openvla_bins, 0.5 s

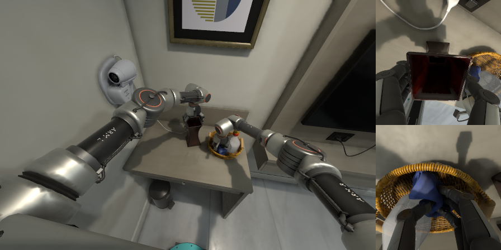R 219 144 866, 12 57 82, -89 -31 34, 9, tips 0 -14 145, 23 5 146, 0 13 147, -23 -2 146. L 38 -12 840, 3 73 68, 98 -15 11, 89, tips 0 57 145, 23 -50 147, 0 -50 146, -23 -50 146. Camera 1507, 0 -73 -68

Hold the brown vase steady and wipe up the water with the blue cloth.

128 129 128 128 128 128 96 128 94 134 128 155 131 128 154 131 128 161 132 128 128 128 128 128 128 186 128 138 127 128 123 128 128 123 128 128 123 128
